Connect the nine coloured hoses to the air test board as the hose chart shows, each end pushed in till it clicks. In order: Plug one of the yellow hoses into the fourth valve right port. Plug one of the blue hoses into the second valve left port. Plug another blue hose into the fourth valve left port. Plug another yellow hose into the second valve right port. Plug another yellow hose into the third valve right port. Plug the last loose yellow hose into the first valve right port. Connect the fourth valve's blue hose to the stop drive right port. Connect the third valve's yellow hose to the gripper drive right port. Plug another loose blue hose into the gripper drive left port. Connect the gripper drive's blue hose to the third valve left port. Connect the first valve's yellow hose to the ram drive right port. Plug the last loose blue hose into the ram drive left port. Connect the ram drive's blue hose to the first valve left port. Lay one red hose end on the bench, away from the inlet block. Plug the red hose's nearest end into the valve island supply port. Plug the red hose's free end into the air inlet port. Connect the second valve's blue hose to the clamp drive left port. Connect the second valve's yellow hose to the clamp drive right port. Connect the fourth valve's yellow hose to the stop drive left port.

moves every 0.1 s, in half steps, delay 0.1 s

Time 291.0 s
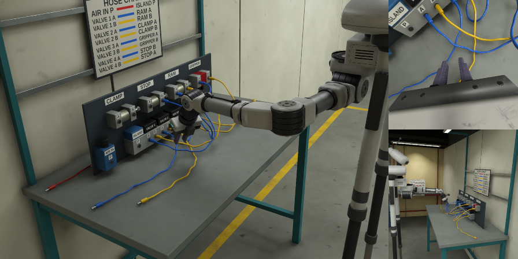C524 R475667600474587543586500551026e558612515

B513526500
B515529500
B516532500
B517535500
B518537500
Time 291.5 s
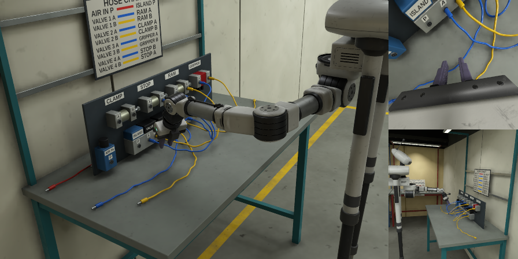C524 R459667591474587543586500551026e543612506

B520539500
B521541500
B521543500
B522545500
B522545500
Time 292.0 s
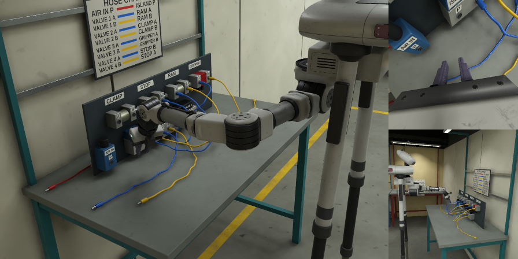C524 R438667579474587543586500551026e521612494

B523546500
B523546500
B523546500
B522545500
B522544500
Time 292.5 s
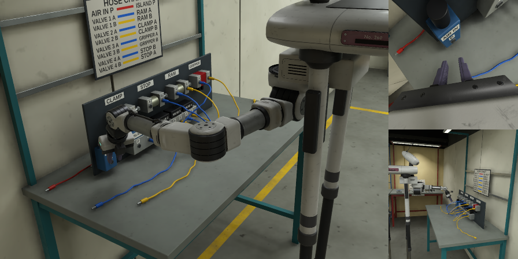C524 R414667566474587543586500551026e498612481

B521543500
B521542500
B520540500
B519538500
B517535500
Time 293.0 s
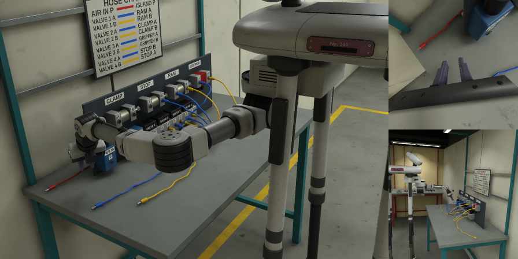C524 R393667554474587543586500551026e476612469

B516533500
B515530500
B513527500
B512523500
B510520500
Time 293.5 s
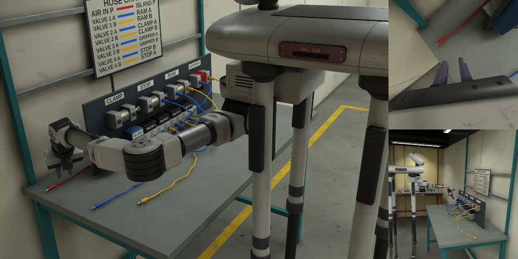C524 R378667545474587543586500551026e462612460

B508516500
B506512500
B504508500
B502505500
hold
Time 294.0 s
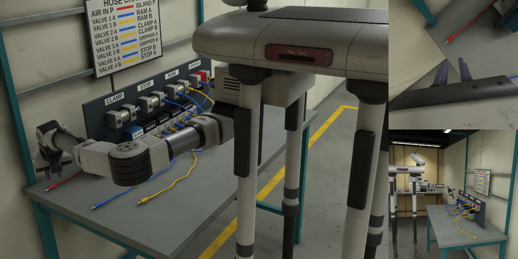C524 R373667542474587543586500551026e456612457

hold
hold
hold
hold
R496506509498512500503
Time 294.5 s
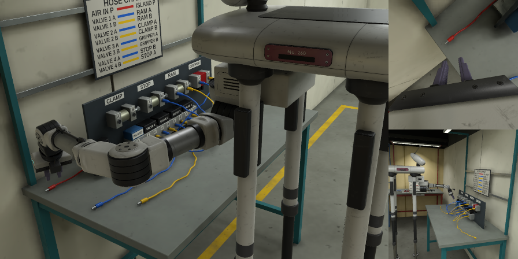C524 R373667542474587543586500551026e456612457

R492514519495524497500
R488518524493532496500
R486520523491534496500
R488518524491536496500
R488518524490536498500
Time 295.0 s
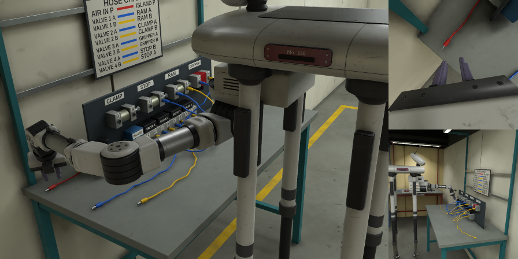C524 R370671548489590542597500525029e448616467

R489516522492536500500e468498548
R489516520490536500500e472500549
R492514519490536500500e472500551
R492516519490536500500
R490516518490534500500
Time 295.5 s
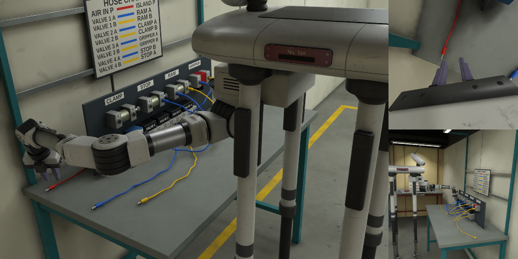C524 R367676553503593536600500492029e440616481

R489516520491534502500
R489518520491536502500
R489518520491536502500
R489518522491536504500
R487518522491534504500e483494562
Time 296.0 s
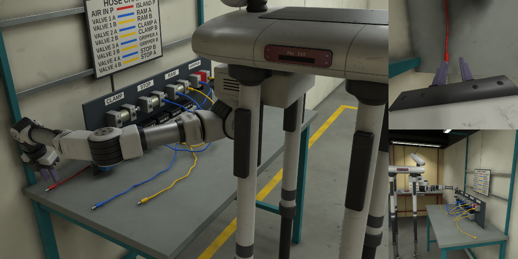C524 R364680559512596526592500460029e434618496

R487518522493532504500
R490514518495528505500
R495510511495516503500
hold
hold
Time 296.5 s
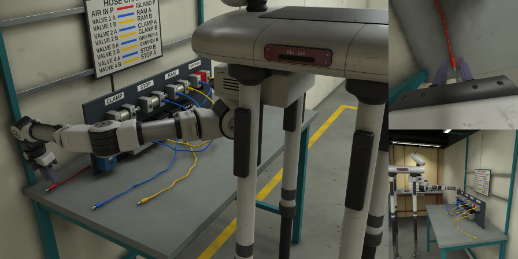C524 R362683563513597519582500443029e432617506

hold
hold
R500510500
R500520500
R500528500
R498528500
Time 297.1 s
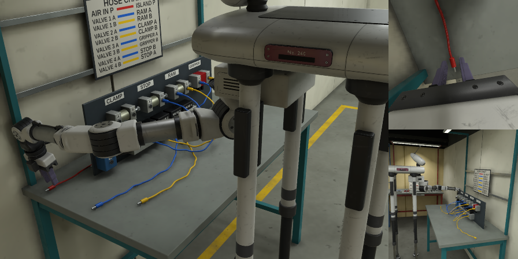C524 R362685563513597519582500443029e432619506

R500524500
R500518500
hold
R500502500
R500500500500502500471
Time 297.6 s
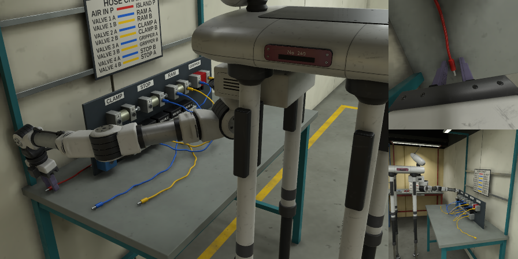C524 R362690562513597519583500443029e433622507

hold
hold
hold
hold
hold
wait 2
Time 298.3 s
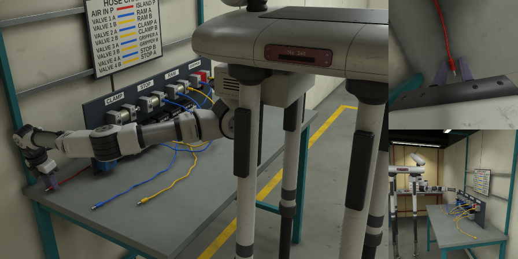C524 R362690562513597519582500443015e433622507

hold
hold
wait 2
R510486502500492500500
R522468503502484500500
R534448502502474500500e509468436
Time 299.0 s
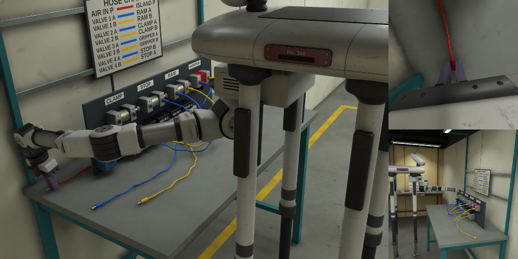C524 R364687563512597520585500447012e433620503

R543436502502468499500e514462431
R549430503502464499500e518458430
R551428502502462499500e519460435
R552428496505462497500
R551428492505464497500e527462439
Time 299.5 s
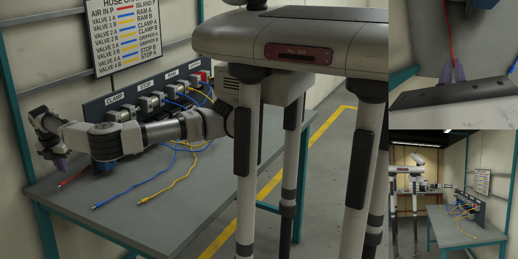C524 R377669563505597525597501477000e438610484

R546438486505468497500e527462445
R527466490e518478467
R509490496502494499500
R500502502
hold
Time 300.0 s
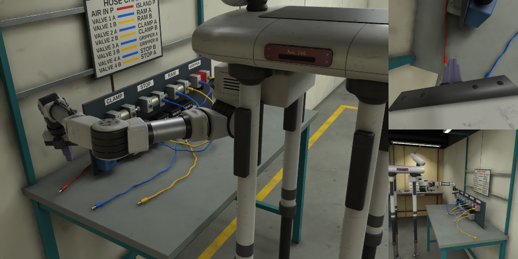C524 R383661561502596528600500492000e442605477

hold
R494514501500504500528
R485532501500510500500
R475556500500518500500
R467568500500524500500
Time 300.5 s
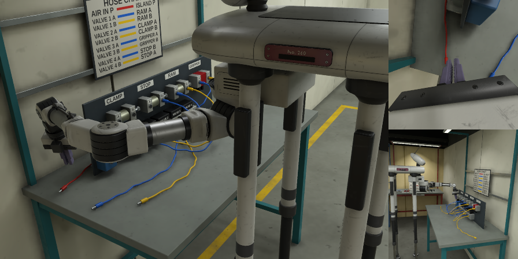C524 R380668561504596528599500485020e440609479

R467570500500524500500e483538537
R471564501500522500500e485532538
R477548501500516502500e489522528
R484532500500510502500
R492516498500506502500
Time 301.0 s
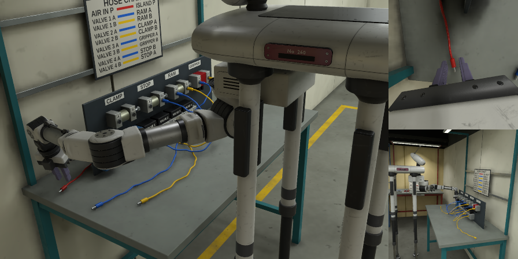C524 R373682561509596526595500468028e437617488

R498504500
R500500500500500500500
hold
hold
R499508498
R499518498500498500500
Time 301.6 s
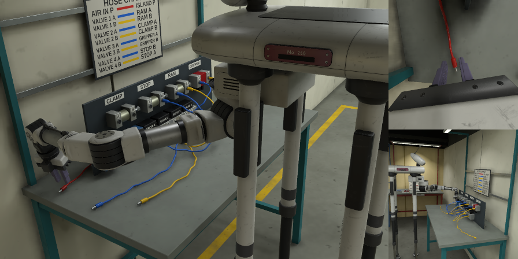C524 R373683561509596526594500467028e437618488

R499528498
R500528498
R500524498
R500518500
R500510500
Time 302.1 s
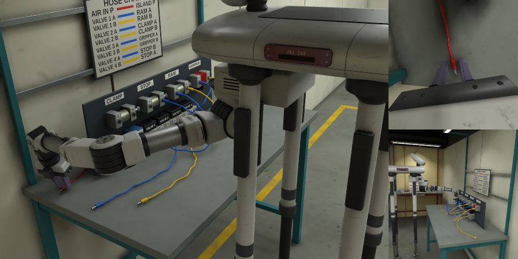C524 R373690561509596526595500468028e437622488

R500504500
hold
R500500500500500500472
hold
hold
hold
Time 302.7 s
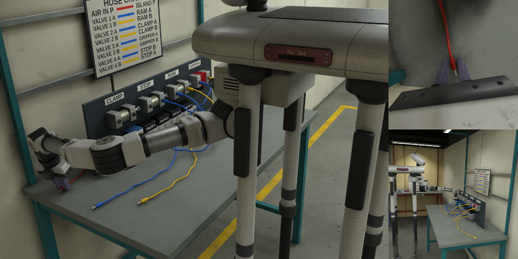C524 R373690561509596526595500468013e437622488

hold
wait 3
R509484498500494500500
R520464494502486499500
R533440489504476499500e522466443
R542422485506470499500e528456433
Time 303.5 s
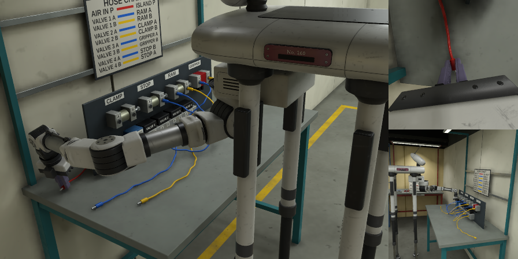C524 R375685560507596528597500475012e439618482

R551410483507466497500e536448426
R556406482509464498500
R558406479509464498500
R556402478508464500500e548446437
R559406475508464500500e554444439
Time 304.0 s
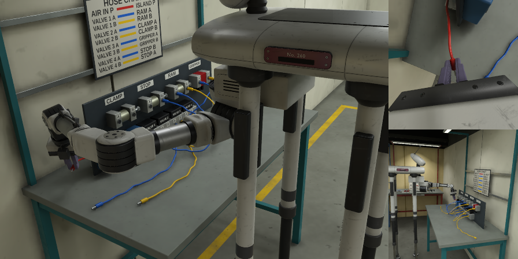C524 R389662555497594535600501506012e451605463

R560410473508464500500e559446440
R563414470508464500500e565450443
R563414468508464500500e570450447
R566416464510464502500e578452448
R566418462510464502500e583454452
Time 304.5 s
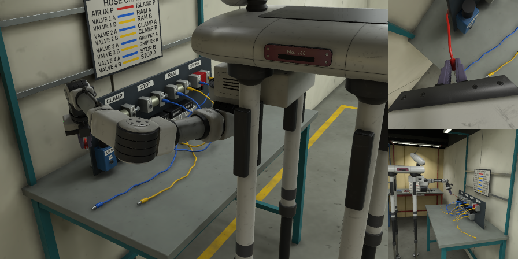C524 R406638548483591538592500539012e468591449

R567422460507464504500e588452457
R565426460507466504500e589460463
R556436464505470503500e581468470
R547446468505476503500e569476479
R534460477503482503500
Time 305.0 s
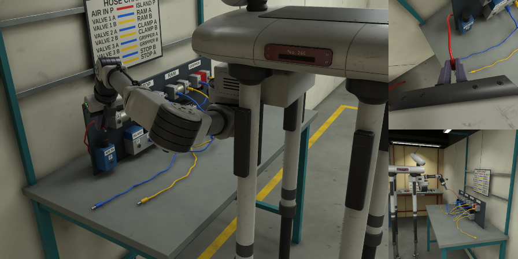C524 R422620538469588537576500565012e490581440

R525472483504486501500
R512486491
R505494497500498500500
hold
hold
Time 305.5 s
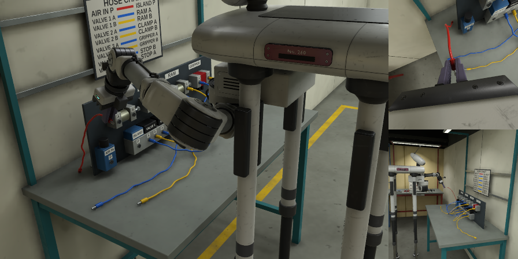C524 R427615535465587535571500571012e495580438

hold
hold
hold
B498500500
B488500500
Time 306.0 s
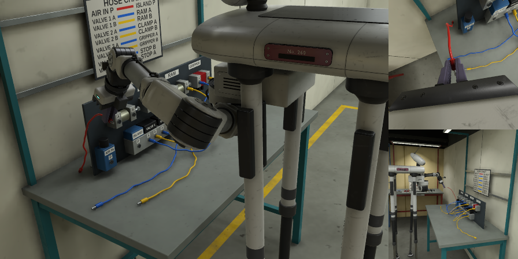C524 R427615535465587535571500571012e495580438

R500500500 B474501500
B459502500
B447502500
B441502500
B440503499
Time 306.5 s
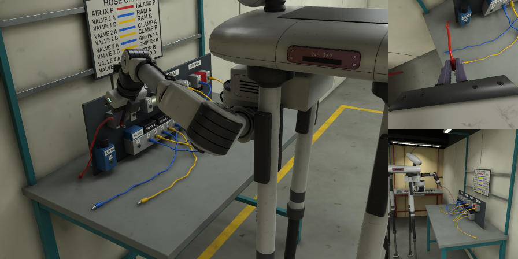C524 R442615524465587535571500571012e513580425

B444503499
B453502500
B465501500
B480501500
hold
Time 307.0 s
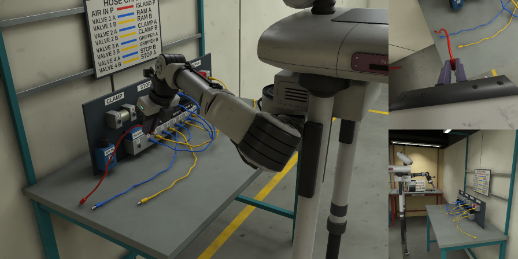C524 R463614509465587535571500571012e531580412

hold
hold
hold
hold
hold
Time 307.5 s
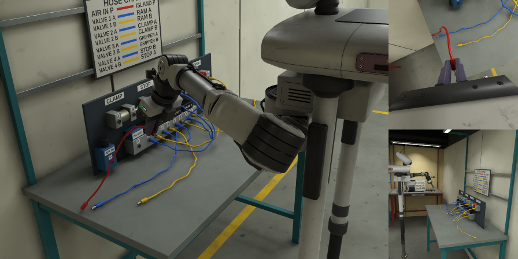C524 R462615509465587535571500571012e530580412

hold
hold
hold
hold
hold
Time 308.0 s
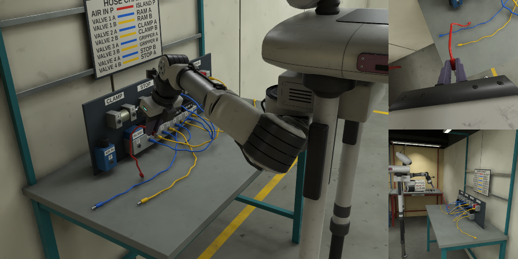C524 R462615509465587535571500571012e530580412

hold
hold
hold
hold
hold
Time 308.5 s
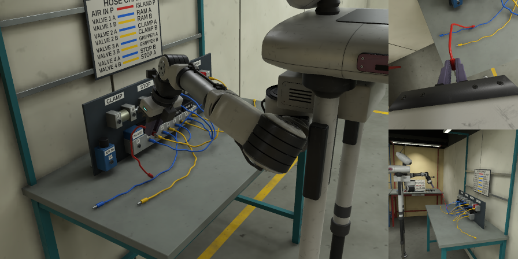C524 R462615509465587535571500571012e530580412

hold
R506516508499496498500
R514534518497490495500
R515558522492482492500e466494515
R516576520489474487500e440510519
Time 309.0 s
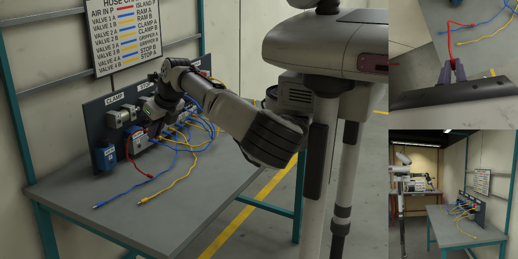C524 R465621512466589530565500576012e527578414

R516584520489468485500e430510527
R517584523490466483500e424512534
R521584525490466483500e421514541
R524584528490468481500e423506548
R526582531492468482500
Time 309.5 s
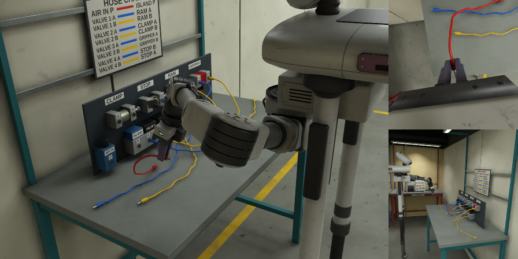C524 R469644518474596512540500592012e507581423

R528578531494468482500
R529578534494468480500
R529576534496468481500
R531576536497476485500e442526554
R534574541500486492500e446530553
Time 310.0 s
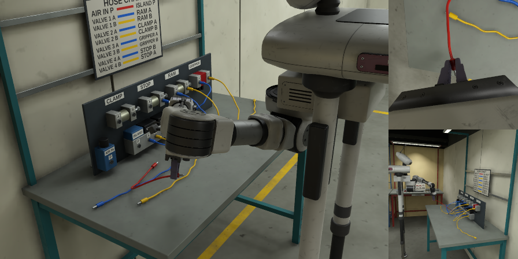C524 R477665527488599501514500599012e490585438

R538576546501494496500e446542555
R540580548e447548559
R537574546e453546559
R532560538e463542553
R524544528e474534539
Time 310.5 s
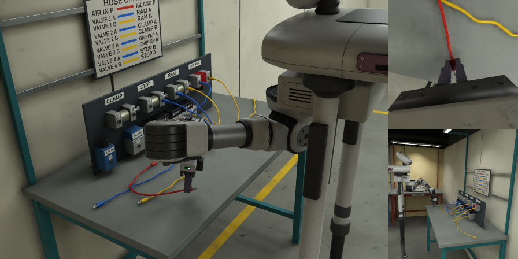C524 R486685538489599501511500599012e477597454

R518530521e483524529
R509516512
hold
hold
hold
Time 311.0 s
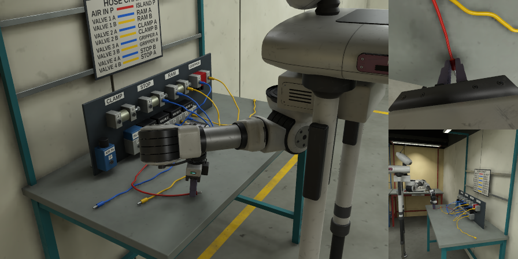C524 R488689541489599501511500599012e474600458

hold
hold
hold
hold
hold
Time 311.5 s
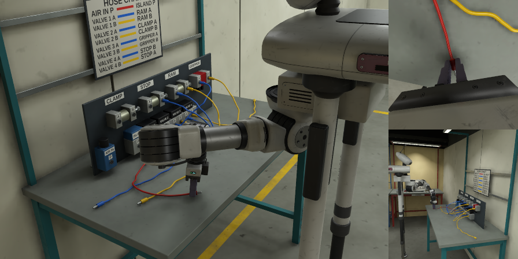C524 R488689541489599501511500599012e474600458

hold
hold
hold
hold
hold
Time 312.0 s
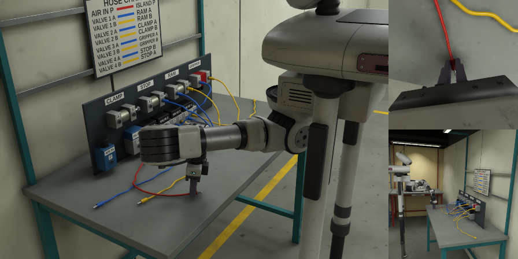C524 R488689541489599501511500599012e474600458

hold
hold
hold
hold
hold
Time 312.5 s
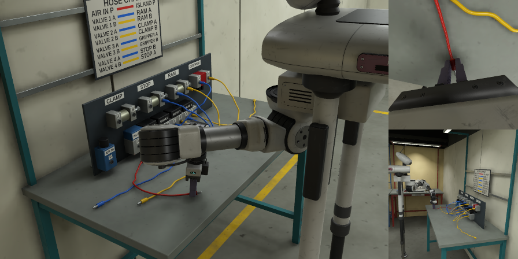C524 R488689541489599501511500599012e474600458

hold
hold
hold
hold
R500500500500500500514
hold
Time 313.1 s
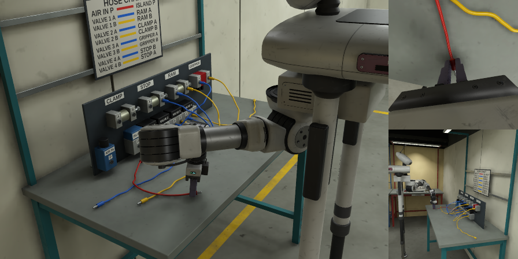C524 R488689541489599501511500599012e474600458

hold
hold
hold
hold
R497492503500504500500
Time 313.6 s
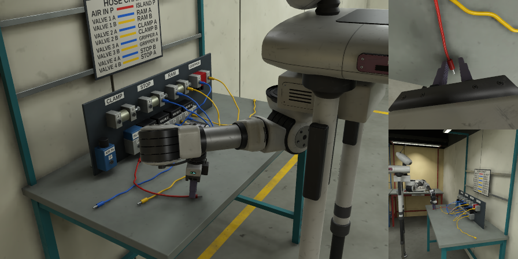C524 R488689541489599501511500599026e474600458

R492476508500508502500
R483464521501518504500
R473464535503528507500
R465470545502534509500
R459476552502538509500e491482531
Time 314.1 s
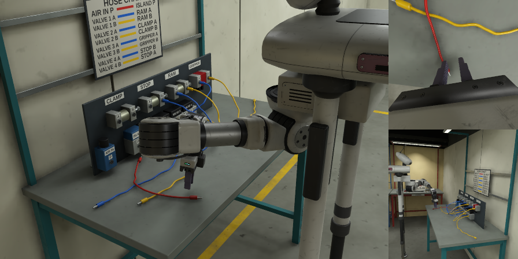C524 R483681548486599505530500596026e474596461

R459480554504538509500e492488527
R459484554506538510500e494492527
R459488554506536510500
R459492554506536510500
R459494554506538508500
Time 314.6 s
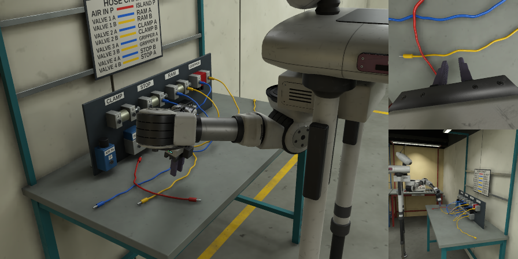C524 R472677562481597515560500580026e472594468

R459494554506538508500
R459496554508538508500e494508517
R459498554509538506500
R459498552509536506500
R459500552509536506500
